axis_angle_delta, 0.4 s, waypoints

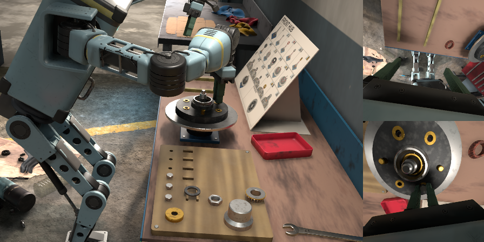R 520 -184 104, 0 0 -100, -33 95 0, 16. L 419 226 210, -24 -27 -93, 5 -96 27, 110. Base. Camera 346 -1474 654, 4 89 -45, 100 -1 7

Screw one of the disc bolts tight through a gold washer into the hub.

right position: 0.1 0.0 0.0; rotation: 0.00 0.00 -1.00 49.8; gripper: 0.0
left position: 0.0 0.0 0.0
base: 0.0 0.0 0.0
